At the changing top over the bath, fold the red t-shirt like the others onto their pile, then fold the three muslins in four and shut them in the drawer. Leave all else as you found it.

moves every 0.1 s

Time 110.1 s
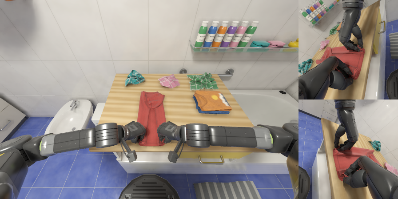C548 R518632303500600501428499570001t515536626i521552626m504553626r487548621l473552609e615580279 L488632303501600501430501429003t515463625i521446626m504446626r487451622l472445609e392594275 E500545

Rt500504498i500497499m500494499l500496500 Lt500493500i500507499m500506500l501505500
Rt501514496i499494498m501497499 Lt500492499l501505500
Rt503530488i498485494m501494496 L499503499t500492499i500503499m500506500
Rt505543478i498478489m501490494 Lt502479492i499511496m501505497
Rt506546474i499475487m501489493 L499503499t504464483i498519492m501509495
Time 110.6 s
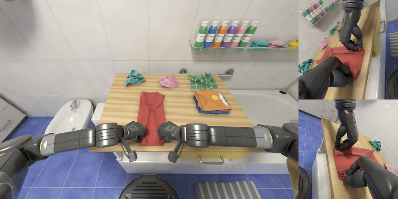C548 R518632302500600501428499569000t514538626i519552626m503552625r487547621l472549609e614580279 L487632303500600501430501429000t515462626i521449626m504450626r487453621l473451609e392594275 E500545

R501502500 Lt506452473i497526487m501512492
Li497525487
hold
L499502500
Ri498474487
R500502500
R499499500 L499500501
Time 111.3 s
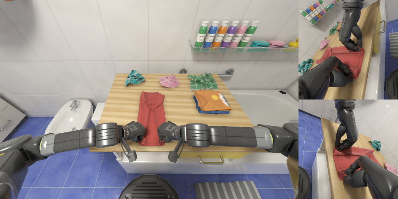C548 R518632303500600501428499570000t516538625i521552626m506553625r487547621l472549609e615580279 L487632303500600500430500429000t515461626i522448626m507450625r487453621l473451609e392594275 E500545

R499496502 L499496502
R499490505 L499490505
R499485508 L500485508t506455474
R499482509 L500483510
R499483510 L500483510
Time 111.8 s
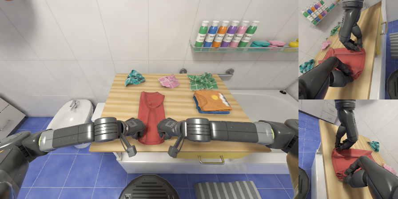C548 R518627305500600500428500570000t516539625i521552626m506552625r487547621l472549609e614577281 L487627305500600500430500429000t515460626i522448626m507450626r487453621l473451609e392592277 E500545

R500484511 L500484511
R500484512 L499485512
R500485513 L499485513
R499486514 L500485514
R500487515 L500487515
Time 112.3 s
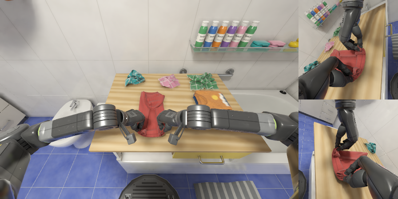C548 R518620312500600500428500570000t516539625i521552626m506553625r487547621l472549609e614573284 L487619312500600500430500429000t515460626i522448626m507450626r487453621l473451609e393588282 E500545

R500487516 L500488516
R500488516 L500488515
R500489515 L500489514
R500493511 L500493510
R500496507 L500495507
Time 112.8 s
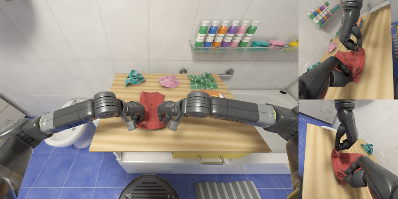C548 R518614319500600500428500570000t516539625i521552626m506553625r487547621l472549609e612569286 L487614319500600500430500429000t515460626i522448626m507450626r487453621l473451609e395584285 E500545

hold
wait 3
R500499499
hold
R500499498
hold
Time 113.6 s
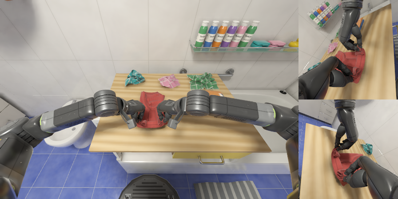C548 R518614320500600500428500570000t516539625i521552626m506552625r487547621l472549609e612569286 L487614320500600500430500429000t515460626i522448626m507450626r487453621l473451609e395584285 E500545

hold
hold
R500497502 L499497502
R500494505 L499495505
R500490510e499491504 L500491510
R500487515 L500487515500501500500
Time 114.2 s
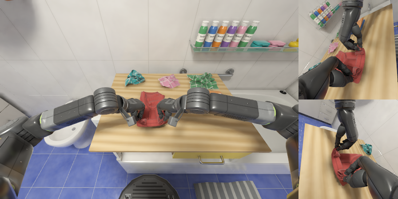C548 R518612322500600500428500570000t516539625i521552626m506553625r487547621l472549609e612568287 L487612322500600500430500429000t515460626i522448626m507450626r487453621l473451609e395583286 E500545

R501483521500499500500 L500483521
R501482526 L500482526500501500500
R501483529500499500500 L500483529500502500500
R500486530500499500500 L499486531
R500490531500499500500 L499490531e508490510
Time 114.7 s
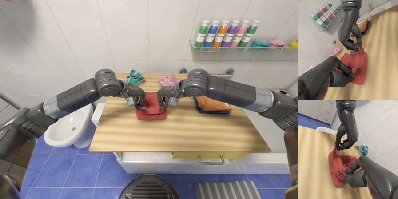C548 R518605335500600500427500568000t516539625i521552626m506552625r487547621l472549609e609563291 L487605336500600499428499431000t515460626i522448626m507450626r487453621l473451609e399578291 E500545

R501493532499499500500 L499494532500501500500
R501497532497499500500 L500498533498501500500
R500501533496499500500 L500502534496501499500
R500504535495499500500 L501504535495501499500
R500506535495500500500 L500506535495501500500
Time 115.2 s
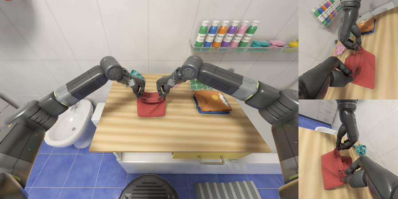C548 R518604353500600494426505567000t516539625i521552626m506552625r487547621l472549609e601563297 L487605353500600494427496432000t515460626i522448626m507450626r487453621l473451609e406576297 E500545

R500507534495500500500e477500514 L500507534495501500500
R500508532496500500500e475501514 L500508533495500500500
R500509531496500500500e474501513 L501510531496500500500
R500512529496500500500 L501512529497500500500
R501515528497500500500 L501515527497500500500
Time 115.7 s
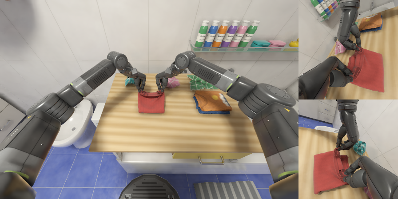C548 R518609369500599484426511566000t516539625i521552626m506552625r487547621l472549609e588563303 L487610370500599485426490433000t515460626i522448626m507450626r487453621l473451609e419574303 E500545

R501519526497500500500 L501518527497500500500
R501521524497500500500 L501521525497500500500
R500523522497500500500 L500522523498500500500
R500522518498500500500 L500521518498500500500
R500518513499500500500 L500518514
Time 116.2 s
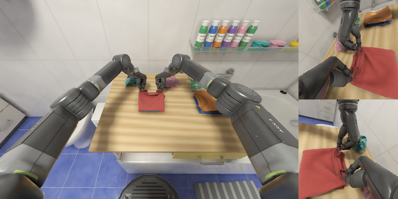C548 R518620381500598479425514565000t516539625i521552626m506553625r487547621l472549609e571567308 L487620381501598479426486434000t515460626i522448626m507450626r487453621l473451609e436572307 E500545

R500512508 L500512508499499501500
R500507504500500499500 L500507504
R501502501
hold
hold
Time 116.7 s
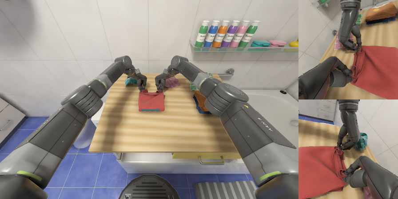C548 R519625384501597478425515565000t516539625i521552626m506553625r487547621l472549609e564567309 L487625385500597477427485434000t515460626i522448626m507450626r487453621l473451609e444570308 E500545

R500499498
hold
hold
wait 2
R500498498 L500498497
hold
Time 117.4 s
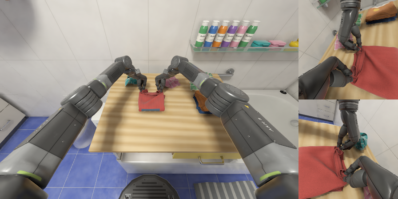C548 R519625384501597478425515565000t516539625i521552626m506553625r487547621l472549609e564567308 L487625385500597478427485434000t515460626i522448626m507450626r487453621l473451609e443570308 E500545

hold
R499498498
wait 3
R501500499 L500500499
R501502500 L499501500
R501503501 L499502500
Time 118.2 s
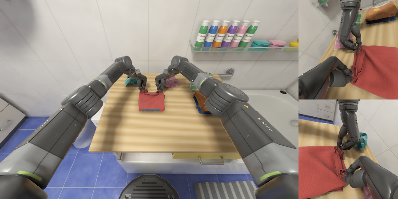C548 R519625384501597478425515565000t516539625i521552626m506553625r487547621l472549609e564567309 L487625385500597478427485434000t515460626i522448626m507450626r487453621l473451609e444570308 E500545

R500503501 L500502500
hold
R500499499
hold
hold
L499499498
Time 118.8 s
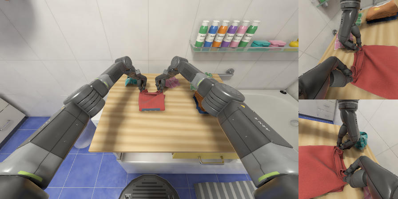C548 R519626385501597478425515565000t516539625i521552626m506553625r487547621l472549609e561567309 L487626386500597478427485434000t515460626i522448626m507450626r487453621l473451609e446569308 E500545

hold
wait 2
Rt505542476i497476488m499488494r500501500l500501500 Lt506457475i497525487m498512493r500499500l500499500
Rt503528487i499487494m499496497r500506501l498506501 Lt503472486i498514494m498504496r500494501l498494501
Rt500503496i499505499m498507499r500511501l499516501 Lt501497496i499497499m498492499r500489501l498487501
Rt499489499i499514500m498513500r499517500l500517500 Lt500512499i500488500m498484501r500485500l500481501
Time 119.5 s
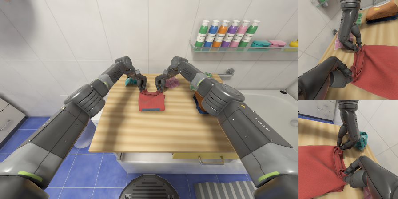C548 R519626385501597478425515565000t516540624i523554626m505555625r487552622l471555610e561567309 L487626386500597478427485434000t515460625i521446626m505448625r487448622l471446610e446569308 E500545

Rt499486500i499517500m499513500r500514500 Lt500515500i500484500m499485501r501490499l501486500
Rt499484501i499512499l501507499 Lt500517500i500486498m499489500r500491500l502493499
Rt500494501i500503499m500503500r501504500 Lt500507500i500495499m500497499r500494500l501497499
Ri500498499 Lt500501500i500501500
Rm500499500 Li500500501l500499500
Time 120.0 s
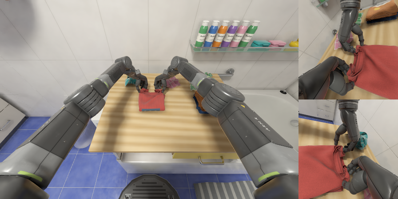C548 R519626385501597478425515565026t515526624i521568625m504567625r487566622l472568609e561567309 L487626386500597478427485434027t515475624i521432625m504433625r488434621l473431609e446569308 E500545

Rt500501500 Lt501489498i500502499m500502499r500502500l500503500
Lt502481495i500506498m500504499r500504500l500504500
Lt502481495i500507498m500505499
Lt501490497i500504499m500503500
Lt500499500r500502500l500502500
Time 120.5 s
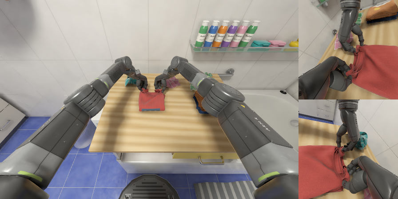C548 R519626385501597478425515565025t515527625i521567625m504566625r488567622l472569609e561567309 L487626386500597478427485434004t517456620i521438624m504438624r488437621l473435609e446569308 E500545

Lt499505502i500499500r500502500l500502500
Lt499507503i500498501l500502500
Lt499507503m500499501
Li500498501r500501500l500501500
Lt500503501m500500501l500501500
Lr500502500l500502500
Lt500502500
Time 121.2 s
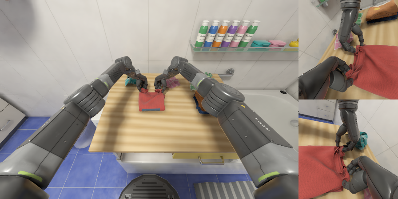C548 R519626385501597478425515565025t515527625i521567625m504566625r488567622l472569609e561567309 L487626386500597478427485434014t515465624i521435625m504437625r488440621l472438609e446569308 E500545

R500492498 L500492498
R501483498 L499484498
R503474497501502500500 L497475497502500500500t500501501
R505469495504504500500 L494470495504498500500t500507501i500499501m500496500r500492500l500492500
R507470490507507499500e544491494 L489470490506496500500t500506501e456503495
